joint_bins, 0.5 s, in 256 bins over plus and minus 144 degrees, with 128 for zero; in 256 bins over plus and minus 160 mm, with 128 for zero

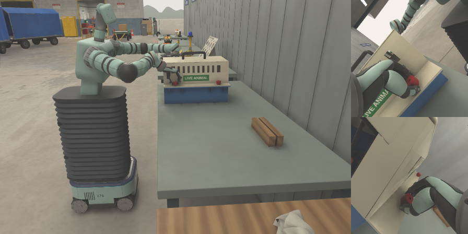R joints 68 67 -52 129 64 -92 100, 531 -164 144, 23 3 -97, 97 11 23, 22, tips 12 22 104, 17 56 105, 3 56 105. L joints 72 65 -53 87 153 -81 -44, 534 171 144, -2 -25 -97, 9 96 -25, 22, tips 16 -22 104, 18 -57 105, 4 -56 105. Torso joints 177. Base. Camera 460 -1630 507, 4 93 -37, 100 -5 -2

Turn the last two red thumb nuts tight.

128 128 128 128 128 128 129 22 128 125 129 128 129 129 128 129 128 128 128 128 128 128 128 128 20 127 128 129 128 128 128 128 128 128 128 128 128 128
